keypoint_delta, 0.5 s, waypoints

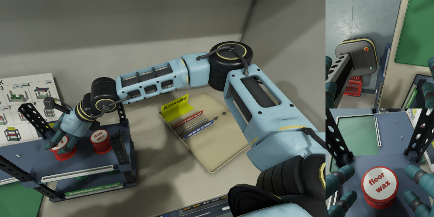R -308 377 263, -76 64 -12, -15 1 99, 60, tips 19 -38 131, 19 39 131, -19 39 131, -19 -39 131. L -489 381 -59, 8 100 3, -38 0 93, 112, tips 19 67 131, 19 -66 131, -19 -66 131, -19 66 131. Base. Head -32 44. Camera 1485, 0 70 72, 100 0 0

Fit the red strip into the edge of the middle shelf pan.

R575411475504524608552524535t500520500i500481500m500481500r500519500 L501500499t500500500i500500500m500499500r500500500 B500500500
